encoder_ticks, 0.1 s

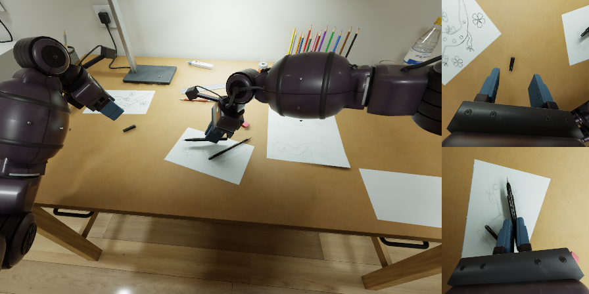R joints 106 39 -84 82 -80 52 -37, 716 68 32, -7 45 -89, 99 14 -1, 9. L joints 55 36 14 102 48 -108 151, 730 342 102, 30 -29 -91, -71 -70 -1, 54. Torso joints 107. Camera 306 7 446, 66 6 -75, 9 -100 0
3258,2486,1087,2984,1134,2644,1628,9,2670,2463,2210,3203,2595,818,3763,54,107

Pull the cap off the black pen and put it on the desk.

3251,2481,1085,2976,1131,2638,1623,0,2651,2526,2198,3241,2673,816,3817,94,107
